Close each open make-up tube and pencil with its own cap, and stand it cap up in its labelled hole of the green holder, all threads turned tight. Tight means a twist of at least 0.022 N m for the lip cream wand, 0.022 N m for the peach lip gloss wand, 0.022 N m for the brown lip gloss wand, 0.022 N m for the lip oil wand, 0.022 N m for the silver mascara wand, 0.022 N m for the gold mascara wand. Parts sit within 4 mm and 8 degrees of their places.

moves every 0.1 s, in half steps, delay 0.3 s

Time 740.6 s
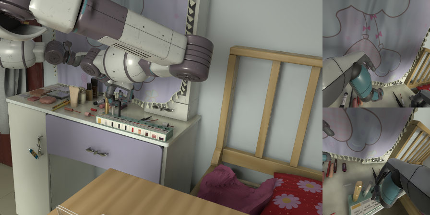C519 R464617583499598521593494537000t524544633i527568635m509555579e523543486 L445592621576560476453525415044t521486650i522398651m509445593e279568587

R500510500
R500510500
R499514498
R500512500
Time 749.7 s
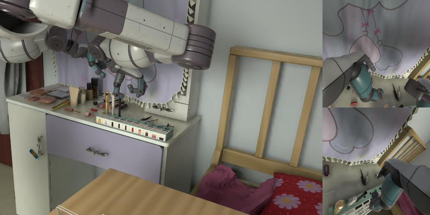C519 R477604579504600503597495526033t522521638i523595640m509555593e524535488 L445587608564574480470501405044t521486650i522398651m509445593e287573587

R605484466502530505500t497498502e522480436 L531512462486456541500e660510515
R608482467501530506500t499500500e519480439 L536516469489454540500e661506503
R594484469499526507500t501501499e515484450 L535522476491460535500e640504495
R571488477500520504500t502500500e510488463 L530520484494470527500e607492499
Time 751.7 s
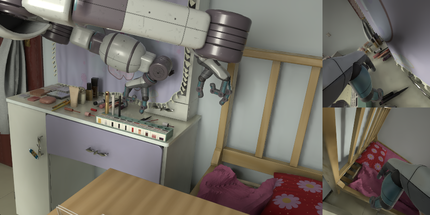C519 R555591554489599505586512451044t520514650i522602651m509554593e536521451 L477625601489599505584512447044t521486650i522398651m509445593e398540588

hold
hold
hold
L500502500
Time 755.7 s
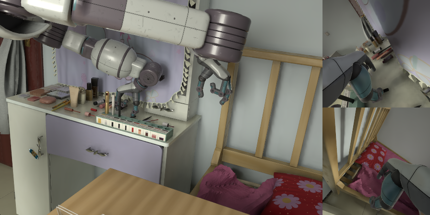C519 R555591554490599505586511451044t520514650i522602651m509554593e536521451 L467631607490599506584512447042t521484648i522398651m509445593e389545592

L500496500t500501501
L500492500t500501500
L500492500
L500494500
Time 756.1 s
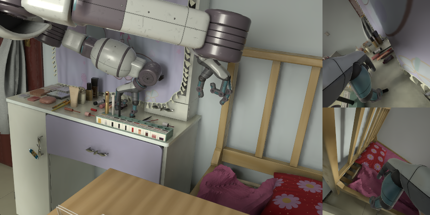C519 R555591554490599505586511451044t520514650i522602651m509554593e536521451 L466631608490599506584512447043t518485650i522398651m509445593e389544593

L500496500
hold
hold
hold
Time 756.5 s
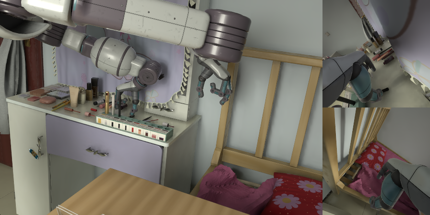C519 R555591554490599505586511451044t520514650i522602651m509554593e536521451 L466630608490599506584512447044t518486650i522398651m509445593e389543593

L502500499t503498498i500503496
L503500497499500498500t505494490i501506490
L507500495498502496500t505490484i502508485
L508502492498502496500t503489486i503509488
L509502491496502495500t501490492i502509493
L511502491496502495500t500491497i501510498
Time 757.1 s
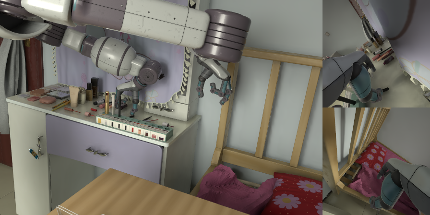C519 R555591554490599505586511451044t520514650i522602651m509554593e536521451 L466630608490599506584512447039t521483647i522402647m509445593e389543593

L511502491496502495500t500494500i501510500
L510502489498502495500t500496500i501510500
L510502489497502493500t500496500i500505500
L511502491495502493500t500493500i500504500
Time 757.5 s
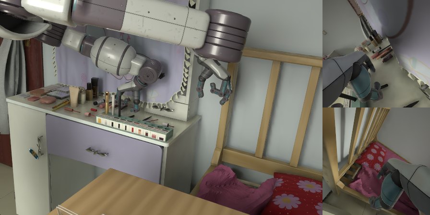C519 R555591554490599505586511451044t520514650i522602651m509554593e536521451 L468630606493600504584508446023t524472633i525412635m509445593e389544593

L511502491496502495500t500502499i500502499
L511502491498502496500t500503500i500501500
L509504491498502496500t500501500
L505506496t500497500
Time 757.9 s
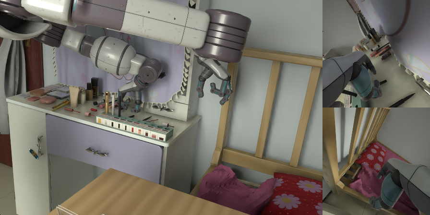C519 R555591554490599505586511451044t520514650i522602651m509554593e536521451 L470630604497600502583504445011t524465633i526422635m509445593e388544593

L502506499t500496500
L500506500499500498500t500499500i500501500
L500508500t501497499i501505499m500500498
L500508500t500498500i500501500m500500501
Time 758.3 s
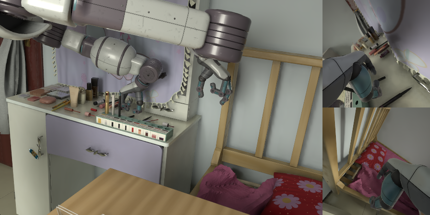C519 R555591554490599505586511451044t520514650i522602651m509554593e536521451 L473631602499600500582501443010t524464633i526423635m509445593e388545593

Lt500498499i500502499m500501500
L500502500t500499501i500497501m500500501
hold
hold
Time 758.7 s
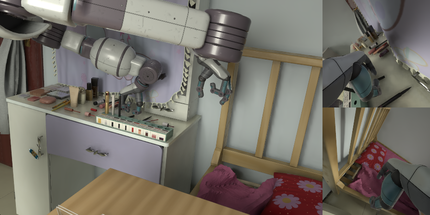C519 R555591554490599505586511451044t520514650i522602651m509554593e536521451 L473632602500600500582500443006t524462633i527425635m509445592e388546593

hold
hold
L500502500500502500500
L499506498
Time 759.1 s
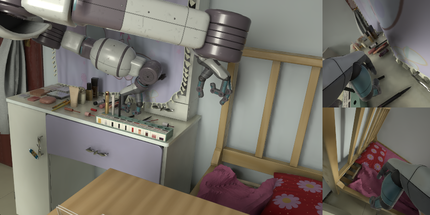C519 R555591554490599505586511451044t520514650i522602651m509554593e536521451 L473633602500600500582500443006t524461633i527423636m509446593e388546593

L499508498e504496498
L500510500e505498498
L501508502
L500512500
L500508500
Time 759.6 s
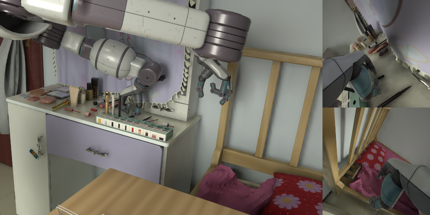C519 R555591554490599505586511451044t520514650i522602651m509554593e536521451 L473634602500600500582500443006t524460634i527423636m509445593e388546593

L500508500
L500510500
L500510500
L500508500
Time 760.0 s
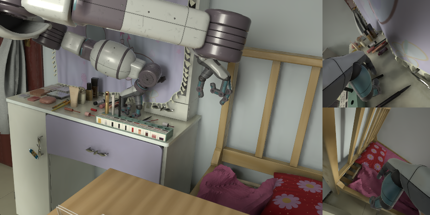C519 R555591554490599505586511451044t520514650i522602651m509554593e536521451 L473636602500600500582500443006t524460634i527423636m509445593e389546592

L500506500
L499506498
hold
L500502500
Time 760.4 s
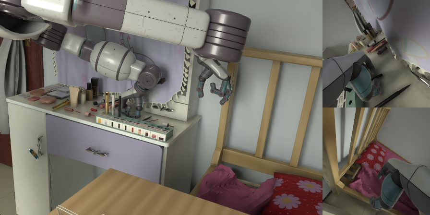C519 R555591554490599505586511451044t520514650i522602651m509554593e536521451 L473637602500600500582500443006t524460634i527423636m509445593e389547591

L500500500i499500500
hold
hold
hold
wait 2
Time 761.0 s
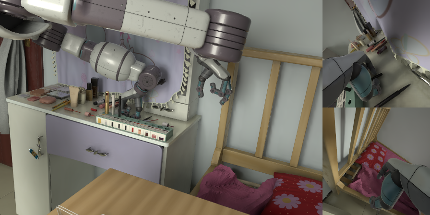C519 R555591554490599505586511451044t520514650i522602651m509554593e536521451 L473638602500600500582500443006t524460634i526423635m509445593e389548591

Lt500497500i501503500
Lt500495500i501505500
Li501505500
Lt500496500i500505500
Lt500497500i500505500
Lt500497500i501505500
Lt500496500i501505500
Lt500499499i500502499
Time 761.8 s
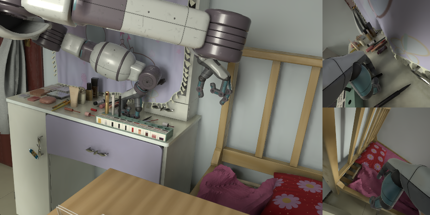C519 R555591554490599505586511451044t520514650i522602651m509554593e536521451 L473638602500600500582500443000t524456634i527428636m509445593e389548591

L502502499t500498498i500503498m500500497
L502504499t500498497i500503497m500501496
Lt501494498i501505498
Lt501494498i501506498m500500496
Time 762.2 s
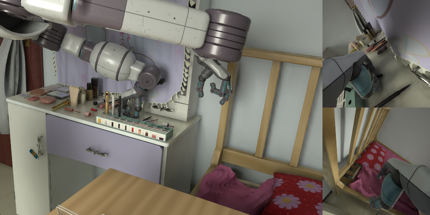C519 R555591554490599505586511451044t520514650i522602651m509554593e536521451 L472638602500600500582500443000t524454634i528432636m509445593e389548591

L500502500m500500496
Lt501493497i501507496m500500496
Lm500500496
hold
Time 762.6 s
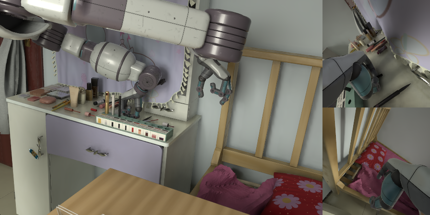C519 R555591554490599505586511451044t520514650i522602651m509554593e536521451 L473638602500600500582500443000t524454633i527432636m509446588e389548591

Lt501492496i502508495m500499497
hold
Lt501491496i502509495m500499497
hold
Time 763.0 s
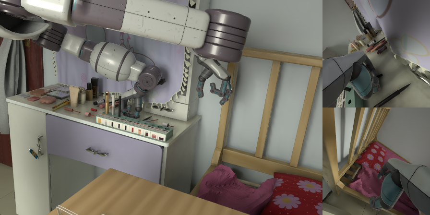C519 R555591554490599505586511451044t520514650i522602651m509554593e536521451 L473638602500600500582500443000t524454633i527432636m509446584e389548591

L499496503
L497488503499502503500
R493504505 L488468508497506503500
R481508511502498499500 L475446513493512505500
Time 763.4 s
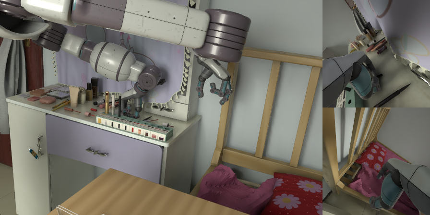C519 R555591554490599505586511451044t520514650i522602651m509554593e536521451 L473638602500600500582500443000t524453633i528432636m509445580e389548591

R456516524502494499500 L454432525489520509500m500500499
R433524536504492498500 L439430531484528514500e441444555
R414534547504490498500 L430434535482532514500e441418559
R405538553504488498500 L428434536480532513500e445386559
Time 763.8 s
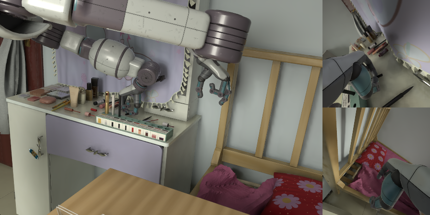C519 R554592555490599505586512451044t520514650i522602651m509554593e536522451 L470632603498600498580500439000t524453633i528432636m509445580e386545594

R400538555506488499500 L428434536478532514500e449366553
R402538555506488499500 L427434537477532512500e443382545
R401540553506488499500 L427436537477532512500e431414537
R402540555505488498500 L427436537474532511500e418438532
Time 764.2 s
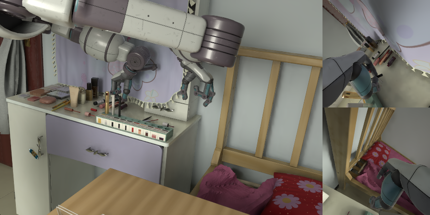C519 R538598564491599507590512457044t520514650i522602651m509554593e534526459 L457619609488599489565499424000t524453633i528432636m509445579e374529606

R401540557505488498500 L427436537474532510500e416448528
R401538557506488499500e473530567 L427436537473532508500e414450523
R400540555506488499500e470532566 L428438534473530508500e414454518
R402538555507490497500e466532566 L428436536473530508500e416458513
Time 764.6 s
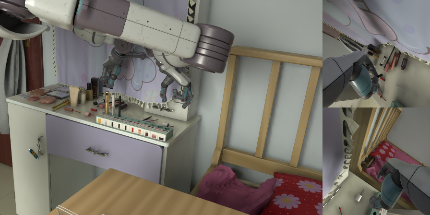C519 R521604573491599510593512464044t520514650i522602651m509554593e531533470 L444607615478595479549492413000t524453633i528432636m509445579e361510614

R404544554505488498500e462538567 L428438534472530506500e417462511
R407546552505488498500e460536564 L427438537472528506500
R421550544506490499500e463536554 L430440535471526504500
R440550533e467532539 L435446531473524503500
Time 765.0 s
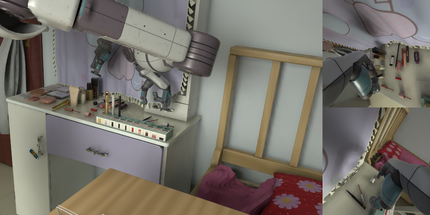C519 R498613586492599514596512473044t520514650i522602651m509554593e525539484 L427593622466588467528476407000t524453633i528432636m509445579e344501618

R467540519502496499500 L451458524477518503500
R486526508502498499500 L468470516486512502500
R496514502 L485486506492506501500
L495494502
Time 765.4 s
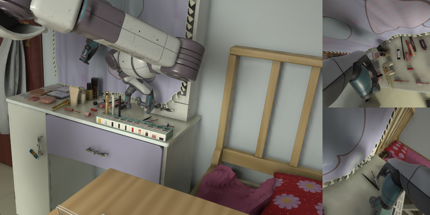C519 R482623595492598516597511480044t520514650i522602651m509554593e517546495 L412581629457580458511459410000t524453633i528432636m509445579e328494619

hold
R502500499
Lt502492497i501510494
hold
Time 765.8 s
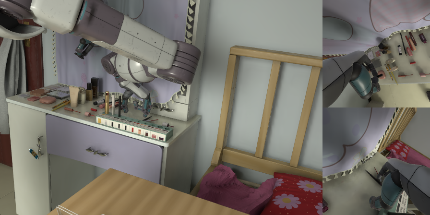C519 R480627596492598517598511481044t520514650i522602651m509554593e515548496 L407576630454576455506452412000t524453633i528432636m509445579e323493618

R503504501500498500500
R503506503
R503510501
R500510500
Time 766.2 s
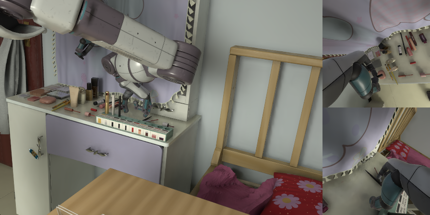C519 R480627596492598517598511481044t520514650i522602651m509554593e515548496 L407576630454576455507452412000t524453633i527432636m509445579e323493618

R499512498
R500510500
R500510500
hold
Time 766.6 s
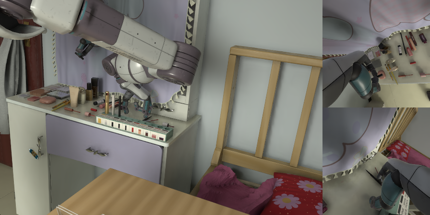C519 R481628596492598517598511482044t520514650i522602651m509554593e515549496 L407576630454576455507452412000t525453633i527432636m509445579e323493618

R499506498
R500504500
R500506500
R500504500
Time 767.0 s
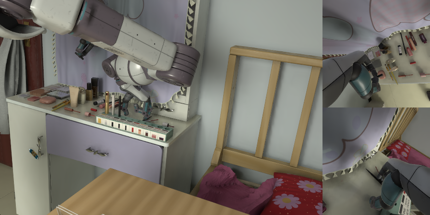C519 R481630596492598517598511482044t520514650i522602651m509554593e515550496 L407576630454576455507452412000t525453634i527432636m509445579e323493618

hold
R500500500i499500500
hold
hold
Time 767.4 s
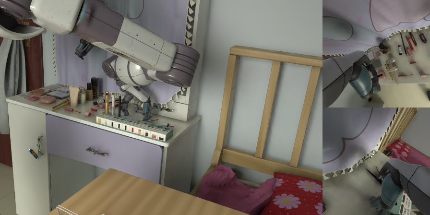C519 R481631596492598517598511482044t520514650i522602651m509554593e514550496 L407576630454576455507452412000t525453634i527432636m509445579e323493618

R500500500
hold
hold
R498502501
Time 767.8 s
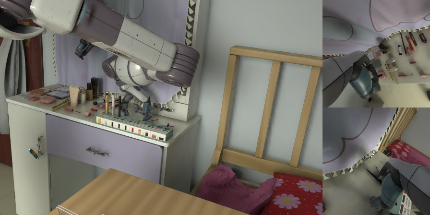C519 R481631596492598517598511482044t520514650i521602651m509554593e514550496 L407576630454576455507452412000t525453634i527432636m509445579e323493618

R496502502
R492502506
R486502508501500502500
R481502511
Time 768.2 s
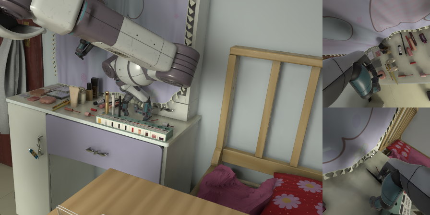C519 R481631596492598517598511482044t520514650i521602651m509554593e514550496 L407576630454576455507452412000t525453634i527432636m509445579e323493618

R477502512i501500500
R476502515
R474502516
R478502514
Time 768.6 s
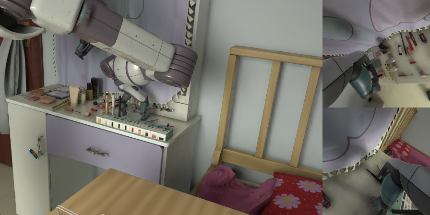C519 R478631598491598517598512482044t520514650i521602651m509554593e513551497 L407576630454576455507452412000t525453634i527432636m509445579e323493618

R478502514
R483502512i500500501e490498517
R486502508
R492500506
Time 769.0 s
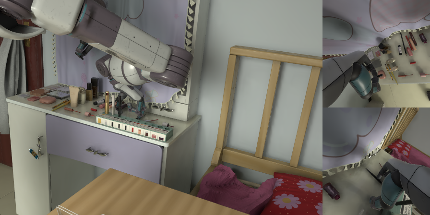C519 R473631601491598517598512482044t520514650i522602651m509554593e510553501 L407576630453576455507452412000t525453634i527432636m509445579e323493618

R493502503i500499500
hold
hold
R500498500
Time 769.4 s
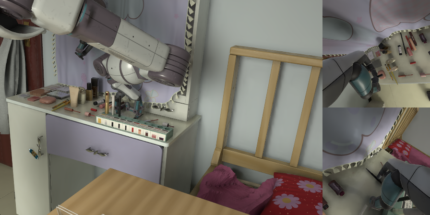C519 R471631602492598517598511482044t520514650i522603652m509554593e508552504 L407576630453576455507452412000t525453634i527432636m509445579e323493618

R500494500
R500492500
R500492500
hold
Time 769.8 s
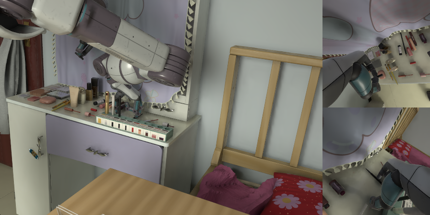C519 R470631602491598517598512482044t520514650i522602652m509554593e508553504 L407576630454576455507452412000t525453634i527432636m509445579e323493618

hold
hold
R500500500497502499500t502501498i500499497
R502500499497504499500t503505492i501495492
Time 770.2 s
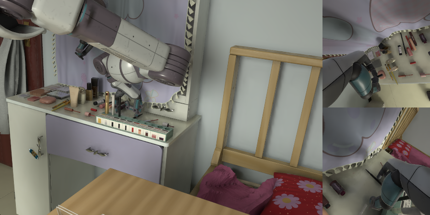C519 R470629602491598517598512482044t520514650i522602652m509554593e509552504 L407576630454576455507452412000t525453634i527432636m509445579e323493618

R506500499495510498500t504509484i502492486
R512500497493516499500t502511486i502491487
R512498497490518498500t501511491i502491492
R513498494488520499500t500510497i501491497
R512500497488522499500t500508499i501491499
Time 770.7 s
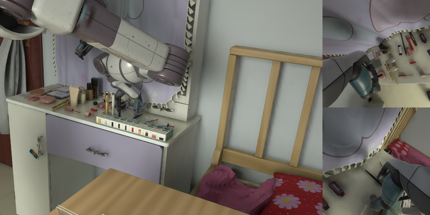C519 R471629602492598516597511479035t523519642i523596643m509554593e508552505 L407576630454576455507452412000t525453634i527432636m509445579e323493618

R514500496489522496500t500504500i501490500
R514500496489520496500t501503500i501495500e484498523
R512498497489520496500t500505500i500495500
R513498499489520496500t500498499i500497499
